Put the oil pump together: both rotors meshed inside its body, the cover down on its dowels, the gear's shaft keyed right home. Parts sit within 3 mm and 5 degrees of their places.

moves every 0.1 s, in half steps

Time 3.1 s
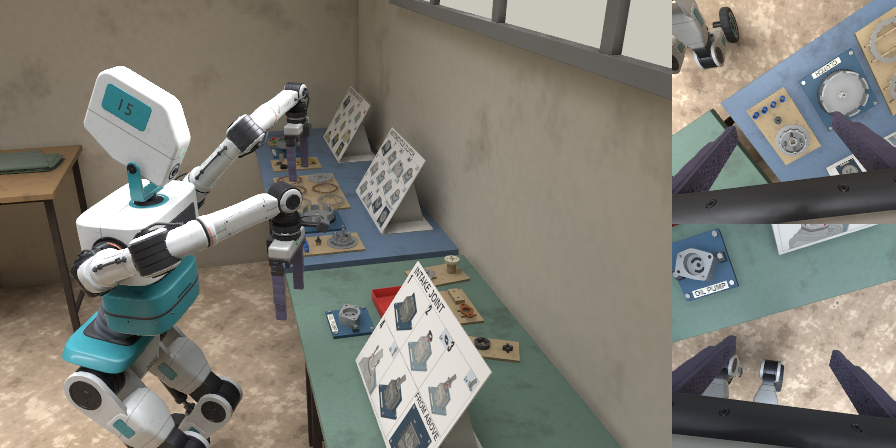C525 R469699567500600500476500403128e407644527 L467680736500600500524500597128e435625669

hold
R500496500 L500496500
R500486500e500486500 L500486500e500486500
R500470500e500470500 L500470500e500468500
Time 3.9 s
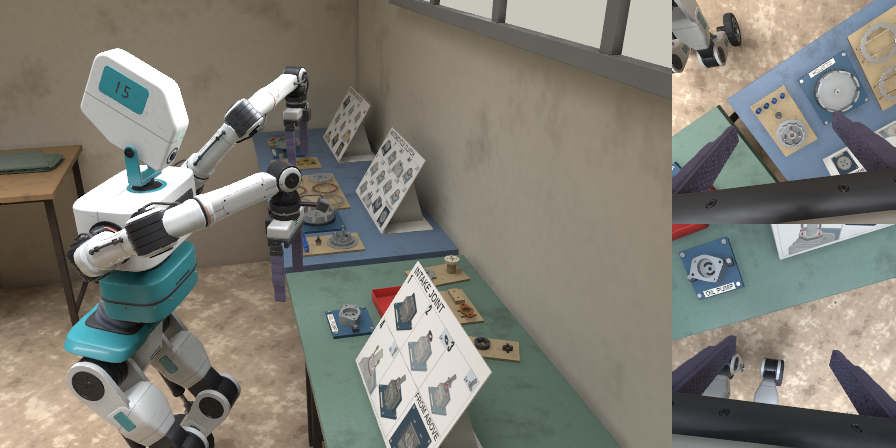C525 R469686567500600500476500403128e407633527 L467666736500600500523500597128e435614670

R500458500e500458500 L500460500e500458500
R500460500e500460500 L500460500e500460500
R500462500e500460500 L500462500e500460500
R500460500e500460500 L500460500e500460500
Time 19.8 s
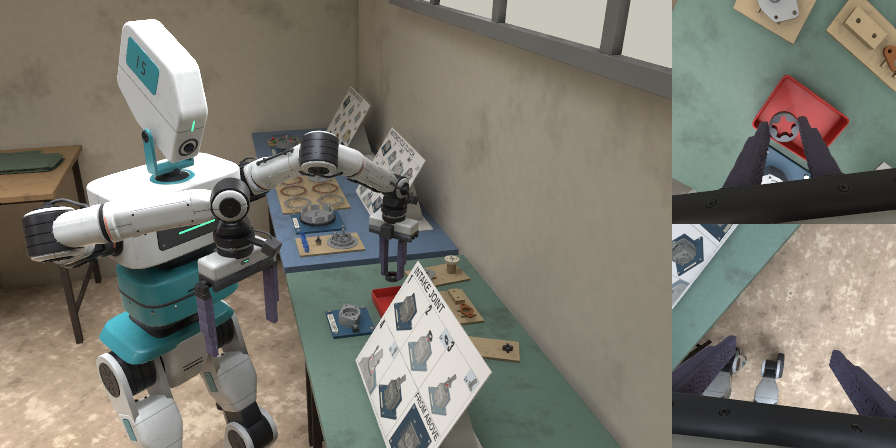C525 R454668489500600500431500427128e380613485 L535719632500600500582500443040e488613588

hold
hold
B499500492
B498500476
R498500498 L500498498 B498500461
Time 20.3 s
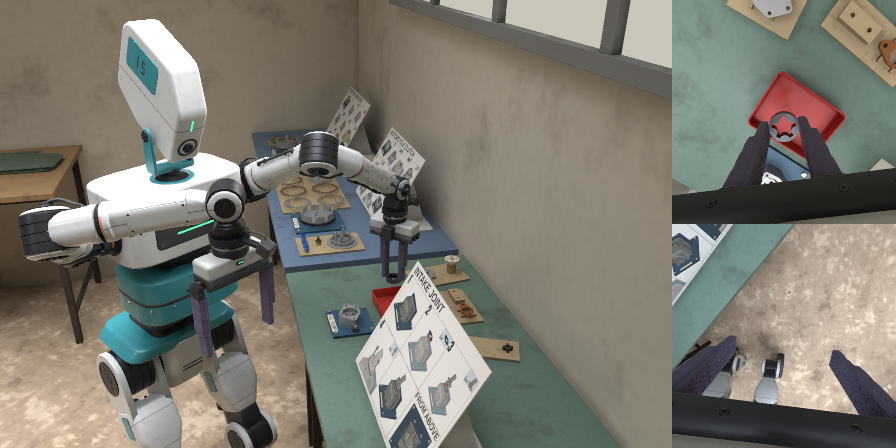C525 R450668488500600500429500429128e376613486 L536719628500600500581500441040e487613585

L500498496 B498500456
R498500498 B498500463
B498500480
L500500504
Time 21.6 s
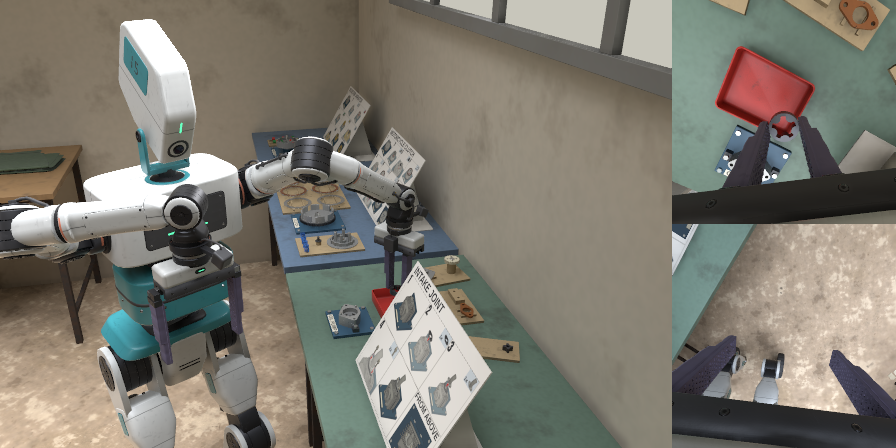C525 R437668482500600500422500437128e363613488 L537719613500600500574500433040e484612576

Le505472526
L484496498500504500500
L459492493500510500500e472470501
L430488486500518500500
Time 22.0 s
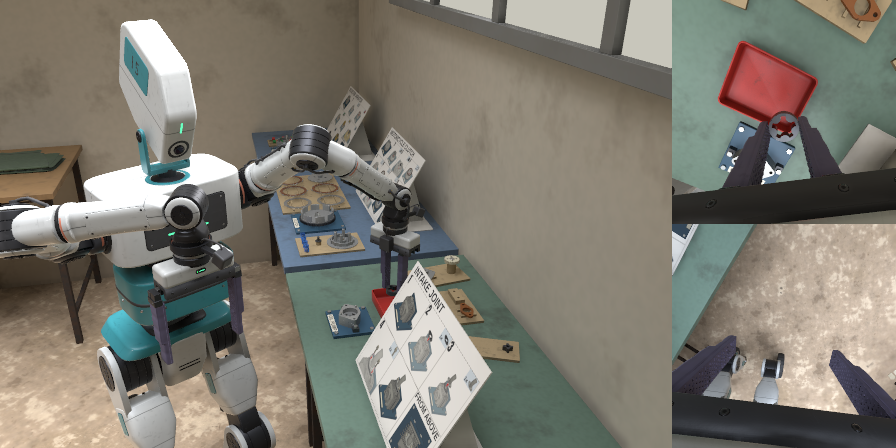C525 R437668482500600500422500437128e363613488 L533718612500600500572500430040e482606579

L404484485500524500500
L392488484500526500500
L394492484500526500500e422454507
L422508489500520502500e458462521
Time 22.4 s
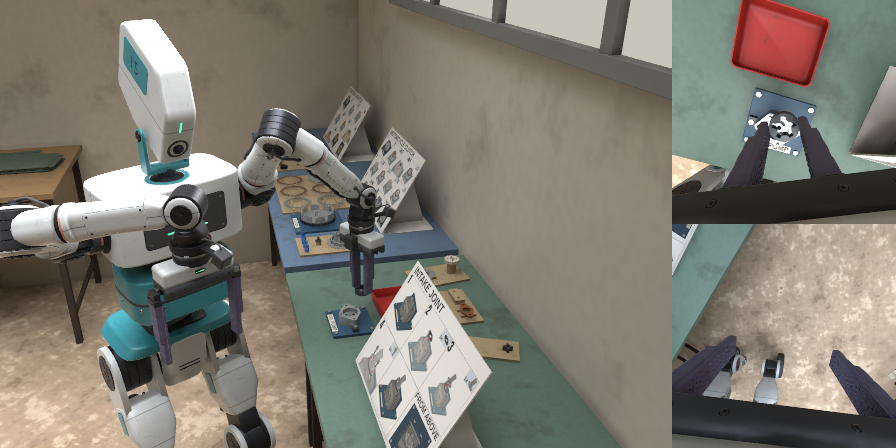C525 R437668482500600500422500437128e363613488 L510715609501600500557499418040e465596578

L463528494e504488516
L490530497500502502500e523504506
L500514498
L500502500
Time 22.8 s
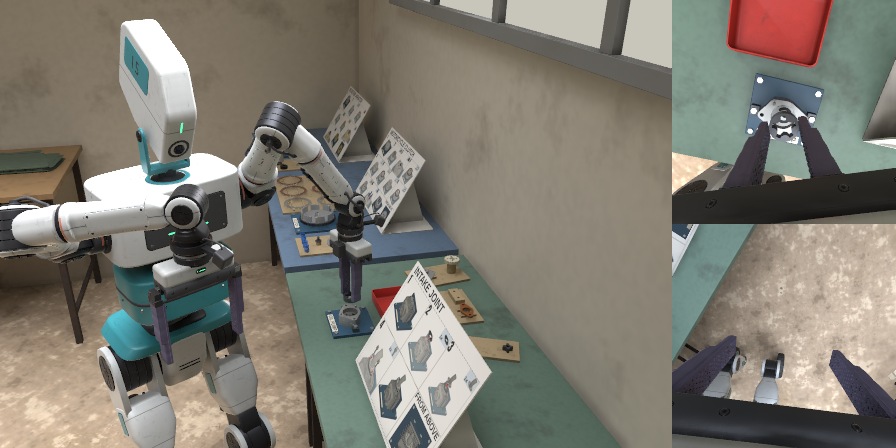C525 R437668482500600500422500437128e363612488 L506720608500600500553500415040e466595580

hold
hold
L500510500
L498528500
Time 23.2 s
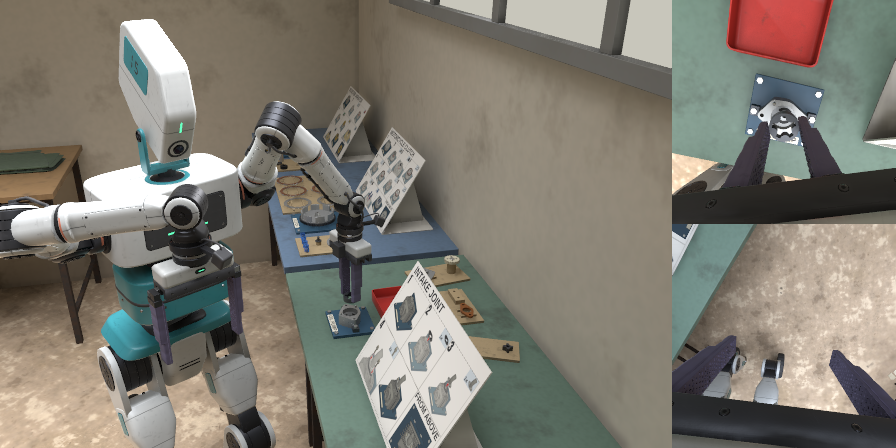C525 R437668482500600500422500437128e363613488 L505721608500600500553500415040e467595580

L498536500
L498536500
L498526500
L498516500
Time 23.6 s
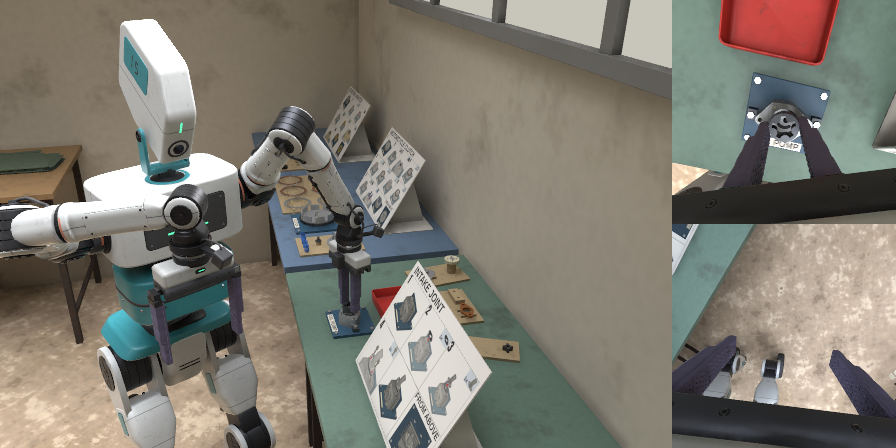C525 R437668482500600500422500437128e363613488 L505728608500600500553500415040e474598581

hold
L500502500
hold
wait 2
L500502500
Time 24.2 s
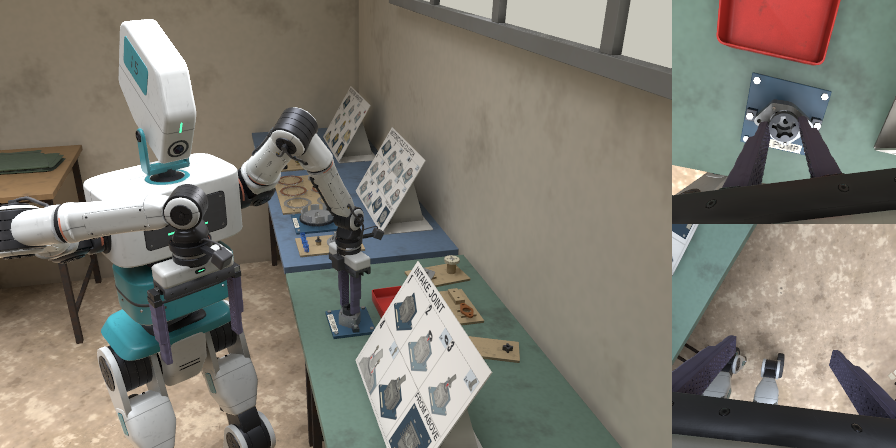C525 R437668482500600500422500437128e363613488 L505730608501600500553500415040e475599581

L500504502
L500506502
L500508500
L500508498
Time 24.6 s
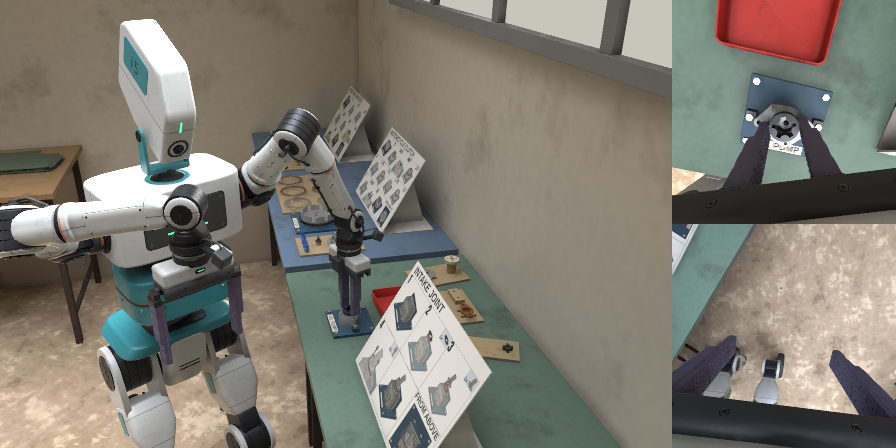C525 R437668482500600500422500437128e363613488 L505731608501600500553500415040e476599581

L500508500
hold
L500502500
hold
hold
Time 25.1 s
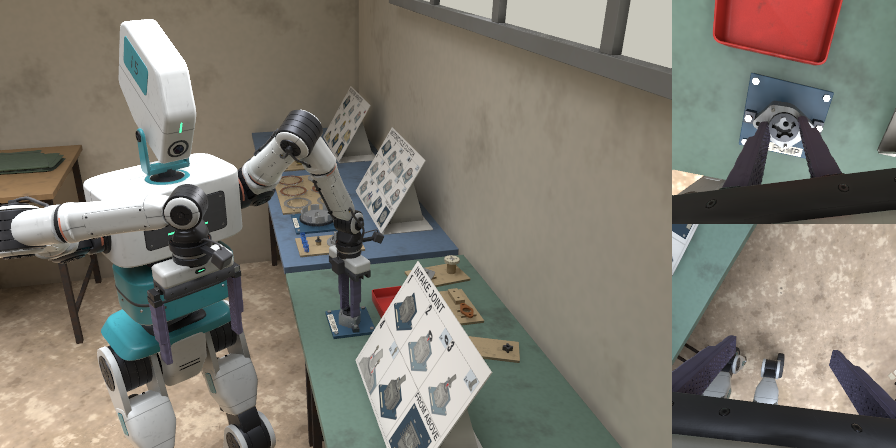C525 R437668482500600500422500437128e363613488 L505732608501600500553500415040e477600581

L500500500500500500510
L500500500500500500509
hold
hold
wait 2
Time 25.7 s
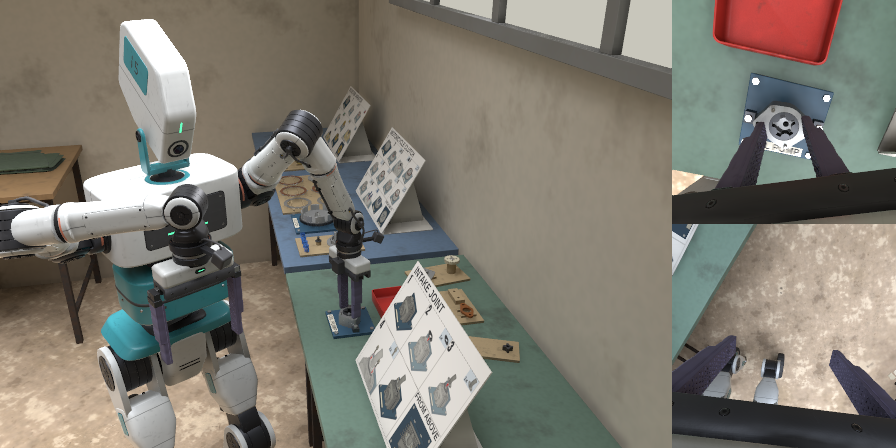C525 R437668482500600500422500437128e363613488 L505732608501600500553500415049e477600581

L500496500
L500476500
L506454503500502500500
L536452512498516500500
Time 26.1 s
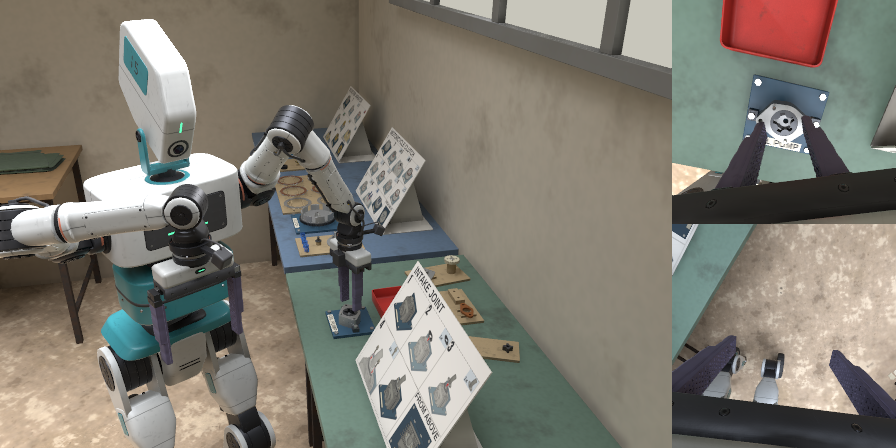C525 R437668482500600500422500437128e363613488 L506725609501600500551500414049e473597581

L571466522500534502497
L598482531500546502500
L611494536500552500500
L615498537500554498500
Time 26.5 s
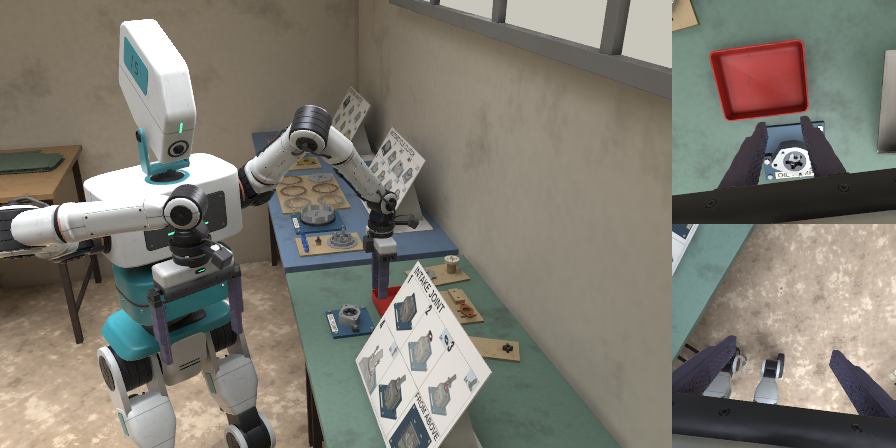C525 R437668482500600500422500437128e363613488 L528722616499600500518500402046e484599587

L617498537500556498497
L617496537500556498500
L615496537500554498500
L608498534500552498500
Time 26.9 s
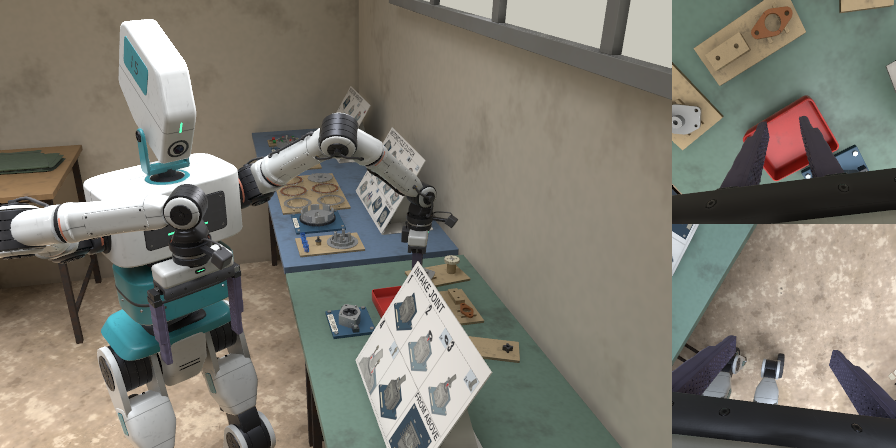C525 R437668482500600500422500437128e363613488 L554721624499600500475500403043e499606598

L598498531500546498500
L575498524500534496500
L550498515500524496497
L527498505500512498500
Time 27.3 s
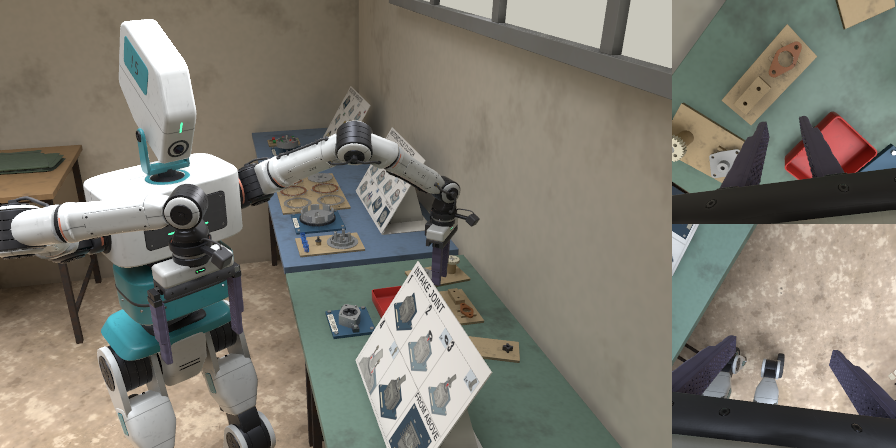C525 R437668482500600500422500437128e363613488 L568721629499600500452500412043e508613606

hold
hold
L500500498
hold
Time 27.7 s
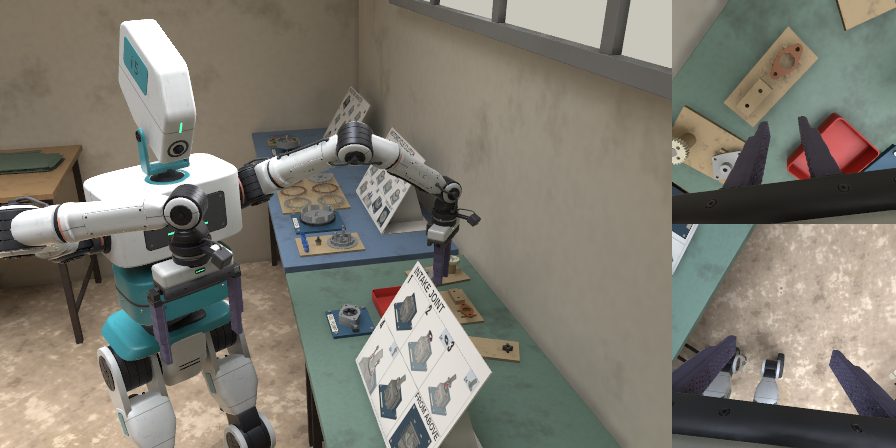C525 R437668482500600500422500437128e363613488 L569721629500600500452500412040e509614607

hold
B504500496
B516500485
B532499472
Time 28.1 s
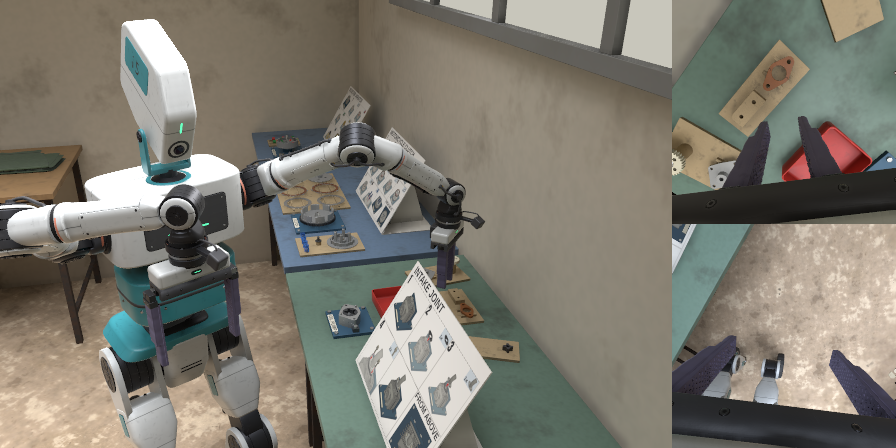C525 R436667478501600499420500440128e362613487 L572720621500600500450500414040e511614602

L503502492 B545498461
R501504494 B550498456
B547499458
B537499467
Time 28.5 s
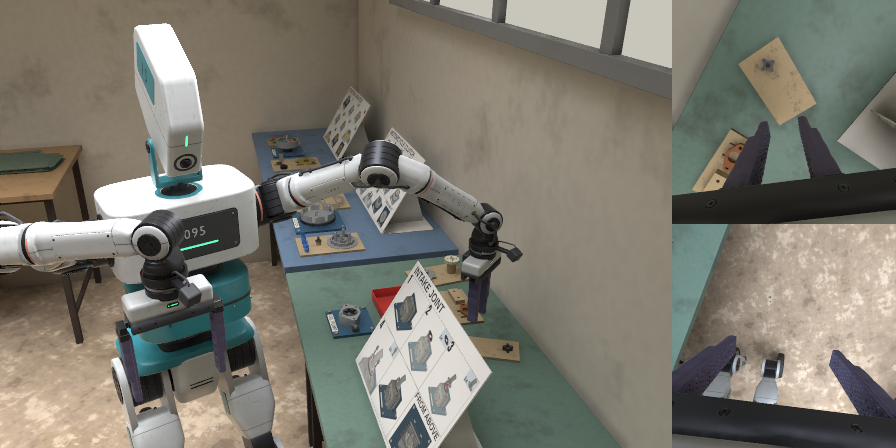C525 R432668455500600500413500450128e360613474 L585721579500600501439500421040e521614570

B521499481
L499498506
R499496506
hold
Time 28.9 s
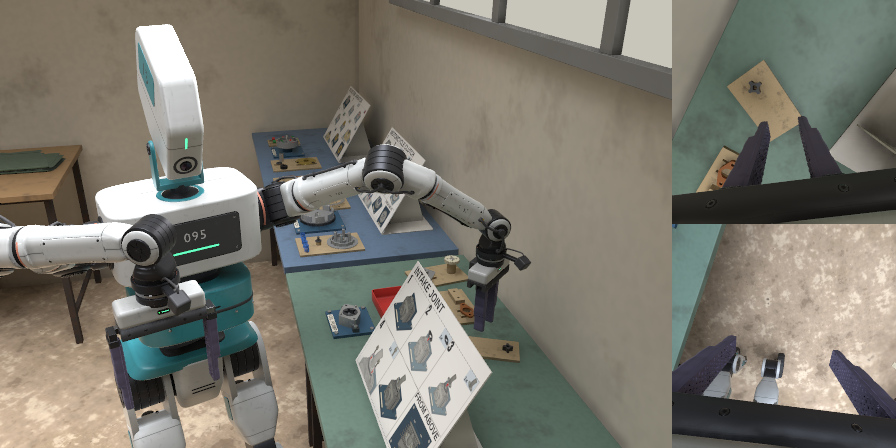C525 R430668452500600500412500452128e359613471 L586720573500600500438500422040e523614561

hold
hold
hold
hold
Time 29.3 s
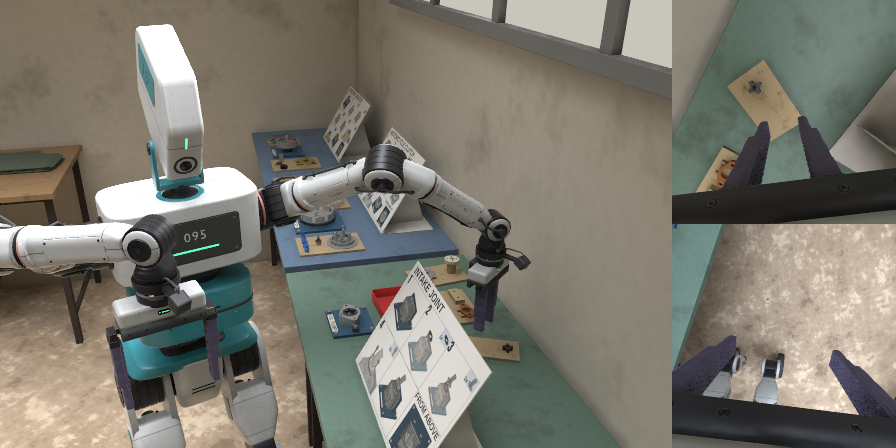C525 R430668452500600500412500452128e359613471 L586721573500600500438500422040e523614562

hold
L524502499500512500500
L552504500500524500500
L573510502500534500500
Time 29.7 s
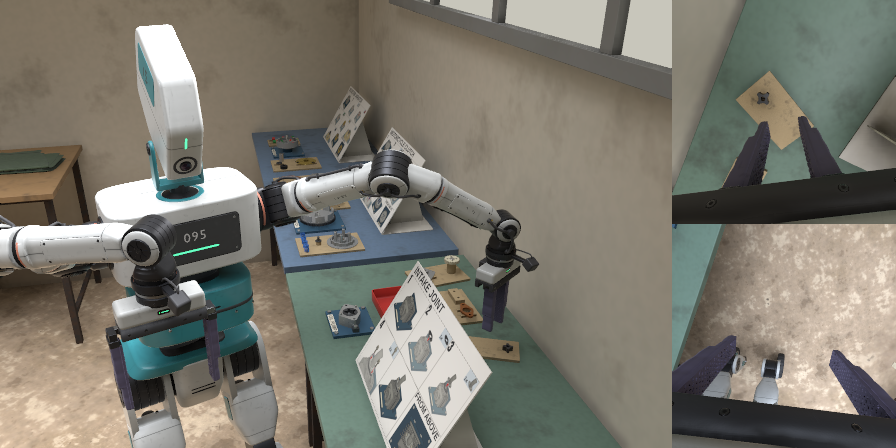C525 R430668452500600500412500452128e359613471 L594721573500600500428500430040e527618564

L577518502500536500500
L551528502498524498500e530566515
L520536502498510498500e512546499
L506524497e504524496
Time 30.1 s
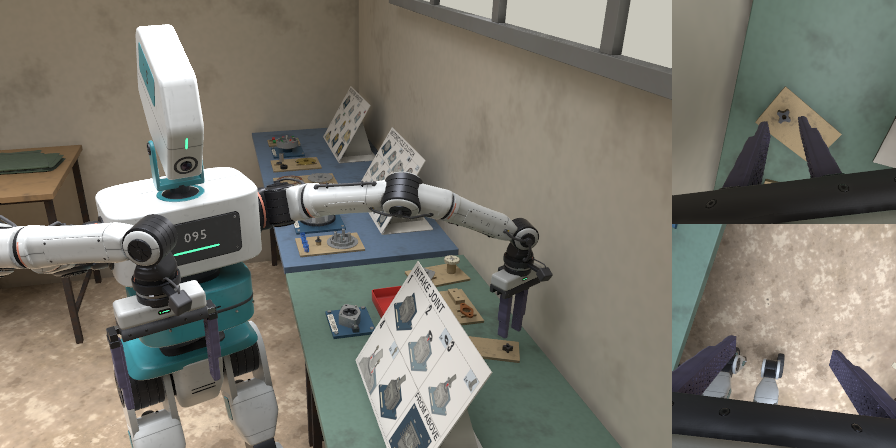C525 R431668452500600500412500452128e359612471 L603727573499600500419499442040e534632568

hold
hold
hold
L498522500
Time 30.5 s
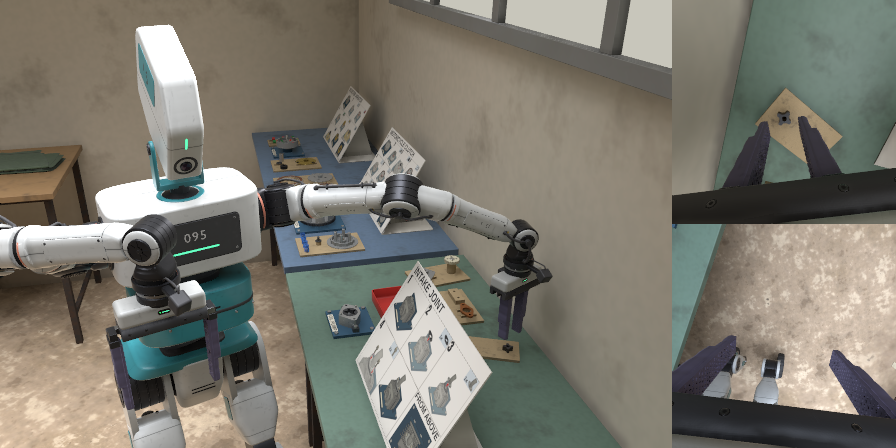C525 R430668452500600500412500452128e359613471 L603728573500600500419500442040e534632568

L498544500e501534488
L500546500
L502536500
L500520500
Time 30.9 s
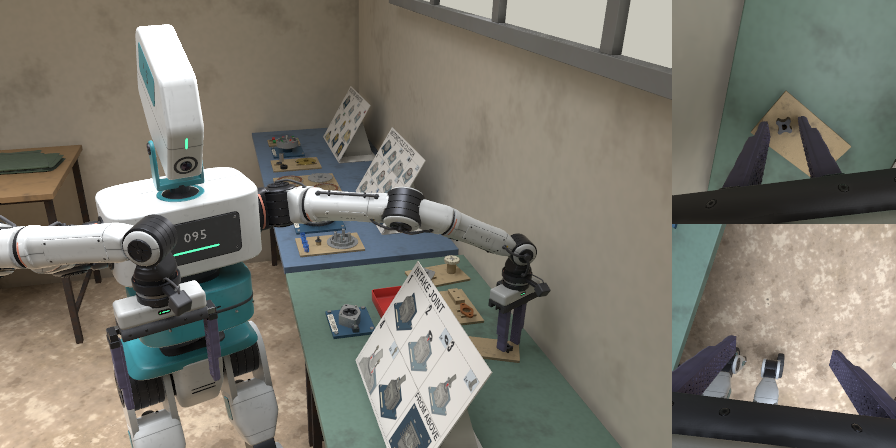C525 R430668452500600500412500452128e359612471 L603737573500600500419500442040e534640567

hold
hold
L500500500500500500461
hold
hold
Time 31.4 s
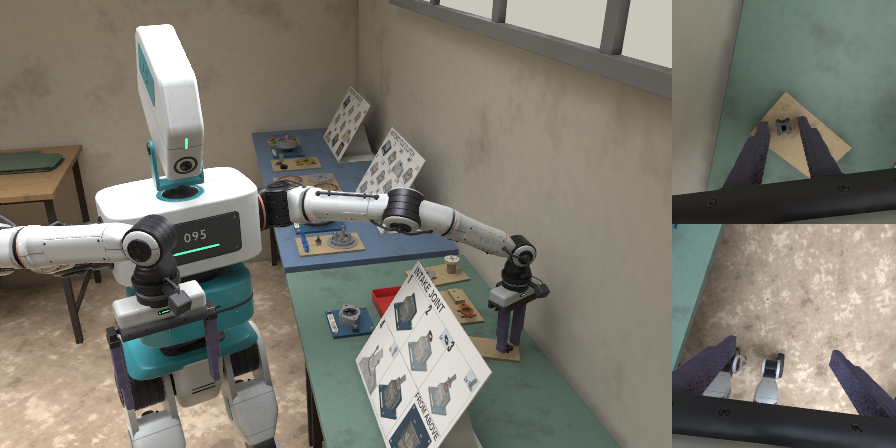C525 R430668452500600500412500452128e359612471 L603737573500600500419500442036e534640567

hold
hold
hold
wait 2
L500476500
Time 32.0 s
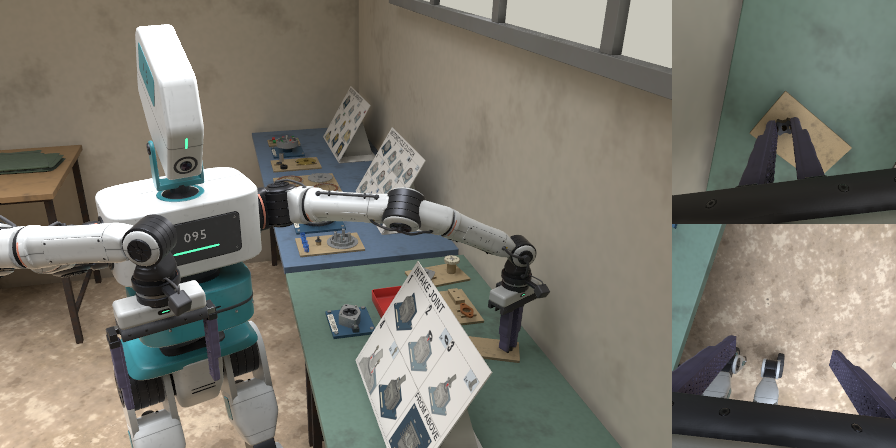C525 R430668452500600500412500452128e359612471 L603737573500600500419500442019e534640567

L498452500500498500500
L488432499500494500500
L474424499500488500500e471438471
L448438500502478500500e457432457
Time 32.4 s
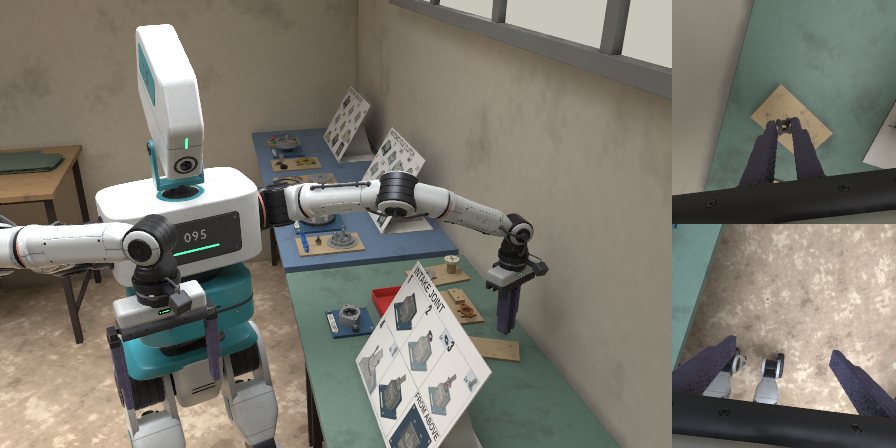C525 R430668452500600500412500452128e359612471 L599722573501600499423500436019e530629563

L429462498502470502500
L436480499500472502500
L454494499500478502500
L478500500
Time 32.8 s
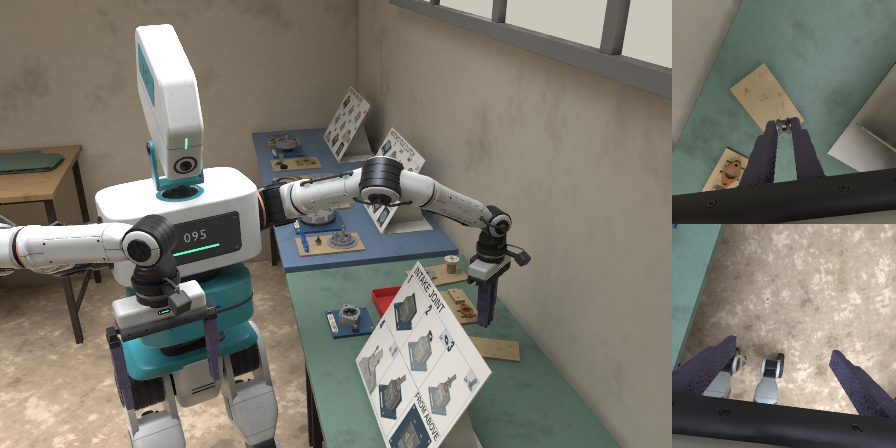C525 R430668452500600500412500452128e359612471 L586718573501600500436500423019e521618555

L494500501
hold
hold
hold
B499500501
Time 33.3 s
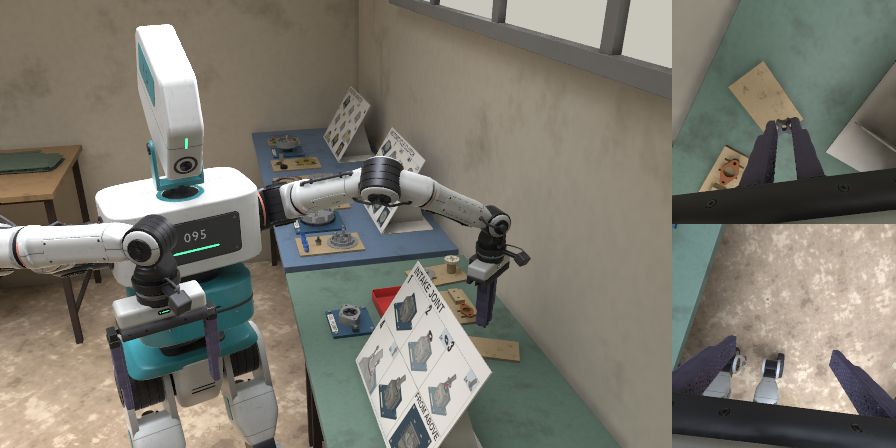C525 R430668452500600500412500452128e359612471 L586718573500600500436500423019e521618555

B490500508
L500500500 B475500521
L499498506 B461499535
R501494508 L499498508498498498500 B453498542
